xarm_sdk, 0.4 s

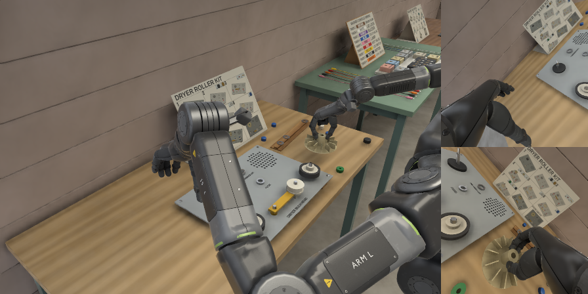R 447 -332 107, 0 0 -100, 95 30 0, 21, tips 15 28 124, 23 65 125, 6 64 125, -10 41 57, -21 40 52. L 437 379 305, 0 0 -100, -97 25 0, 96, tips 15 12 123, 21 -106 124, 4 -106 125, -13 -107 122, -28 -104 102. Base. Camera -23 797 774, 56 -65 -52, -76 -65 -1
right.set_servo_cartesian([446.9, -332.1, 107.1, -179.8, 0.0, 107.4])
right.set_gripper_position(189)
right.move_thumb(14.5, 28.2, 124.1)
right.move_index(23.4, 65.2, 125.1)
right.move_middle(5.9, 63.8, 124.6)
right.move_ring(-9.7, 41.4, 57.2)
right.move_little(-21.4, 40.3, 52.1)
left.set_servo_cartesian([437.4, 378.6, 305.0, 180.0, -0.2, -104.3])
left.set_gripper_position(850)
left.move_thumb(15.1, 12.0, 123.1)
left.move_index(21.1, -105.7, 124.2)
left.move_middle(4.0, -106.2, 125.3)
left.move_ring(-12.5, -106.9, 121.5)
left.move_little(-28.1, -104.4, 102.2)
base.move(0.0, 0.0, 0.0)

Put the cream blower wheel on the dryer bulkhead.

right.set_servo_cartesian([478.8, -229.1, 124.4, -179.9, -0.1, 106.9])
right.set_gripper_position(59)
right.move_thumb(16.0, 43.6, 119.9)
right.move_index(22.1, 56.6, 122.5)
right.move_middle(5.5, 57.5, 122.6)
right.move_ring(-9.8, 41.9, 56.5)
right.move_little(-21.0, 40.3, 52.0)
left.set_servo_cartesian([438.1, 378.9, 304.7, 180.0, -0.2, -104.4])
base.move(0.2, 0.0, 0.0)
